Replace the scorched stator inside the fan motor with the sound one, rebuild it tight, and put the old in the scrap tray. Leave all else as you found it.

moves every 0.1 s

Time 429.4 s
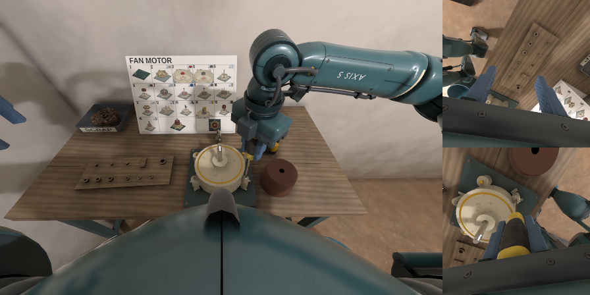C550 R518577311503600500575498434029e592531306 L402551302500600501467499594062e366530245 E500550

R501500499500440500500
R501499500500440500500e500501500
R501500500499440500500
R501500500499440500500
R500500500499444501500
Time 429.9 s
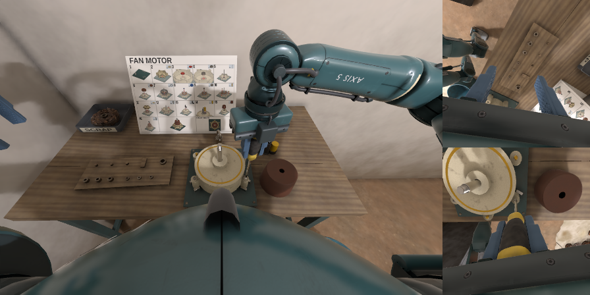C550 R519577311503600500594497534029e592534306 L402551302500600501467499594062e366530245 E500550

R500502500500464500500
R500504500500486500500
R500505500500497500500
R500504500500503500500
R500503500500524499500
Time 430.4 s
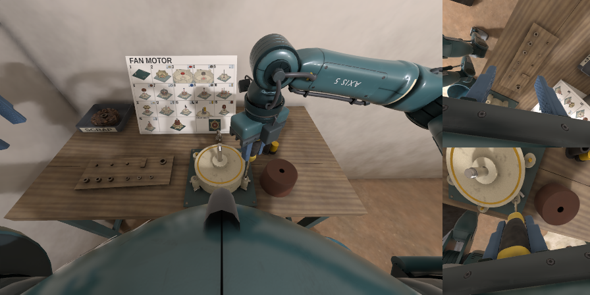C550 R519579311503600500586498550029e592536306 L402551302500600501467499594062e366530246 E500550

R500503500501546499500
R500503500501558499500e500495500
R500503500501561500500
R500503501500561500500
R500503501500561499500
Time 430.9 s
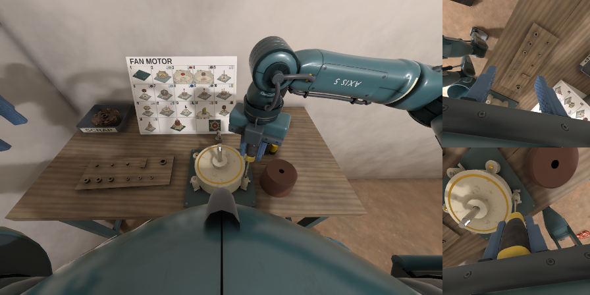C550 R518579311502600500592498462029e593534306 L402552302500600501466499594062e366530245 E500550

R500503501500561499500
R500503501501561499500e502494499
R501503501501562499500
R501503502501562499500
R501503502501561499500
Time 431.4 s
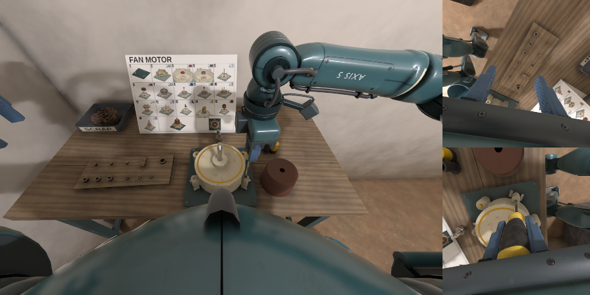C550 R518578311502600500509500400029e593530305 L402551302500600501467499594062e366529246 E500550

R501503502501561499500
R502503502501561499500
R502503502501561499500
R502503501501561499500
R502503501501561499500
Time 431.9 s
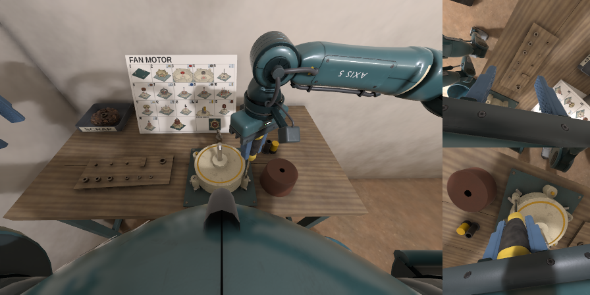C550 R518578312502600500411502454029e593529305 L402551302500600501467499594062e366529246 E500550

R502503501501561499500e501493499
R502503501500562499500
R502503501500562499500
R502503500500561499500
R502503500501561498500
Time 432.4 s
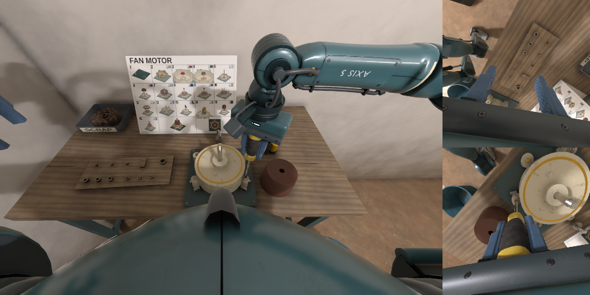C550 R519579312502600500418502557029e594527304 L402551302500600501467499594062e366530246 E500550

R502503500501557498500
R502503500500537499500
R502503500500515499500
hold
hold
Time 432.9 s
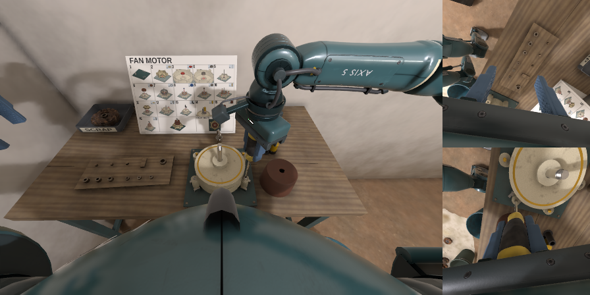C550 R519579312502600500450501586029e594526304 L402551302500600501467499594062e366530246 E500550

R501499500
R501495500501497499500e497494500
R500495500501477499500e498494500
R499497500500454499500
R499499501499443500500
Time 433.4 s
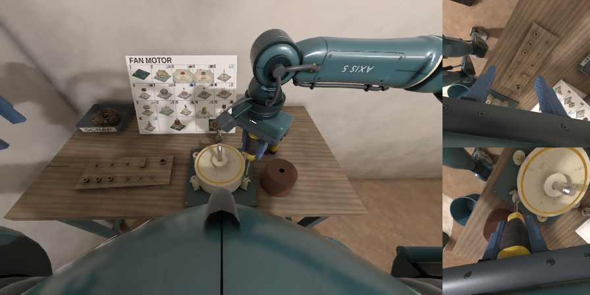C550 R519577312504600501425502566029e593524304 L402551302500600501467499594062e366530246 E500550

R500500501499441501500
R500500500500440501500
R499500500500440501500
R499500500500440500500
R499500500500440500500e499503501
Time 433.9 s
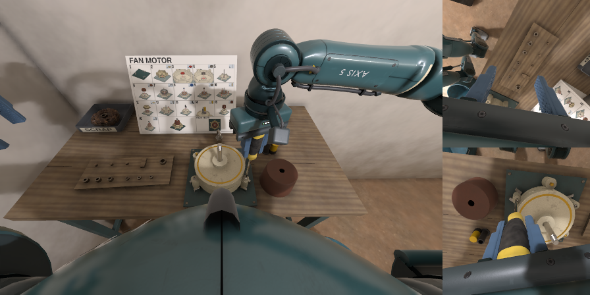C550 R519577312503600500406503465029e593529305 L402551302500600501467499594062e366530245 E500550

R499500499500440500500
R499500499499440500500
R499500499499440500500
R499500500499440501500
R500500499500439501500
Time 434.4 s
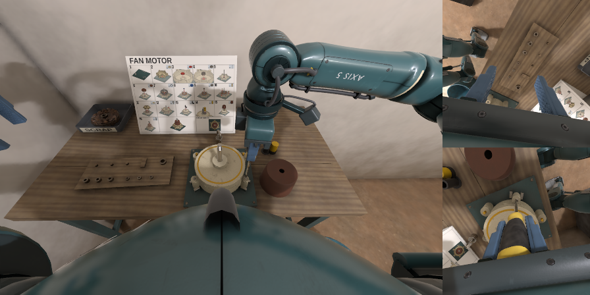C550 R518578312503600500487500401029e592532306 L402552302500600501467499594062e366530245 E500550

R501500499500440501500e502502499
R500499499500440500500
R500500499499440500500
R500500499499440500500
R501500499499440500500
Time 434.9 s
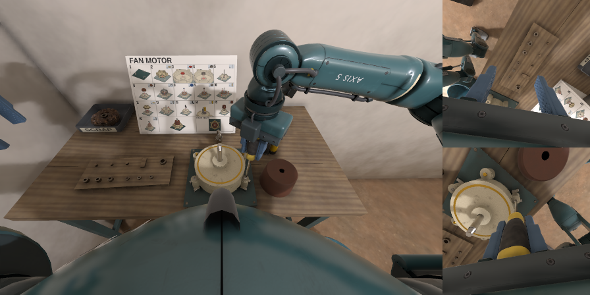C550 R518578311503600500587498451029e592534306 L402551302500600501467499594062e366530245 E500550

R501500500500440500500
R501500500500440500500
R500500500499440500500e501500500
R500500500499443500500
R500501500500464500500
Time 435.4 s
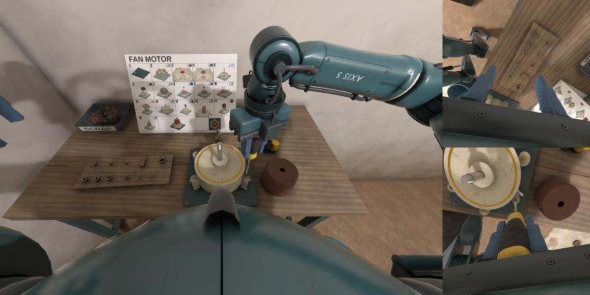C550 R519576311503600500587497550029e592534306 L402550302500600501467499594062e366529246 E500550

R500503500500486500500
R501505500
R500505500500504500500
R501504500500524500500
R500503500500546499500
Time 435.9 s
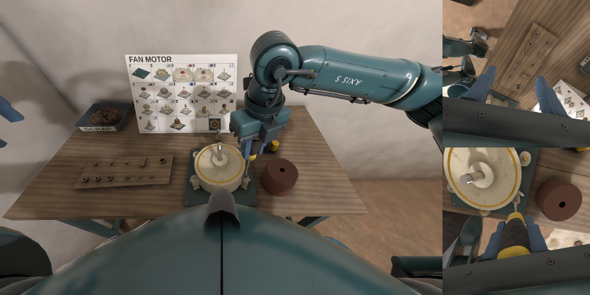C550 R519578311502600500594498535029e592535306 L402550302500600501467499594062e366529246 E500550

R500503500500558499500
R500503500501561499500
R500503500501561499500
R500503501500561499500
R500503501500561499500
